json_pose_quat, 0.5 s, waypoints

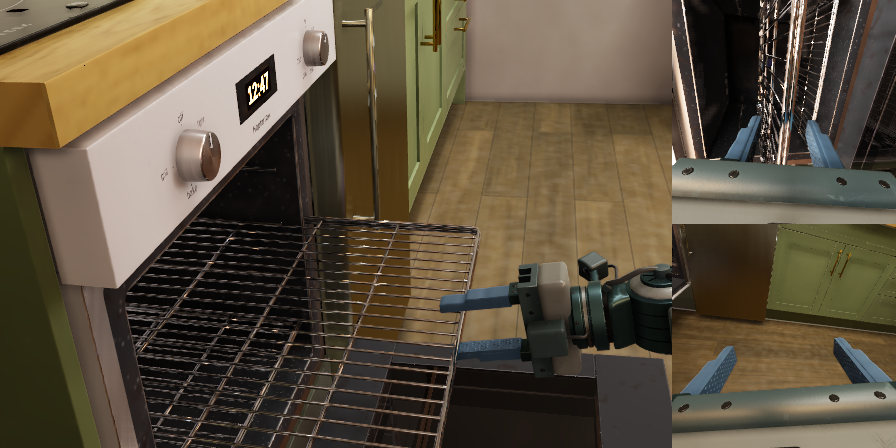R 600 -545 664, 69 66 -28, 72 -63 29, 110. L 418 538 547, 59 78 -21, -12 -17 -98, 50. Camera -177 894 1022, 84 -32 -45, -38 -92 -6
{"right": {"position": [0.600, -0.545, 0.664], "rotation": [0.136, -0.690, -0.407, -0.583], "gripper": 0.110}, "left": {"position": [0.418, 0.538, 0.547], "rotation": [0.596, -0.738, 0.247, -0.201], "gripper": 0.050}}

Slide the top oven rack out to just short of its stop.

{"right": {"rotation": [0.136, -0.690, -0.408, -0.583]}, "left": {"position": [0.374, 0.480, 0.562]}}
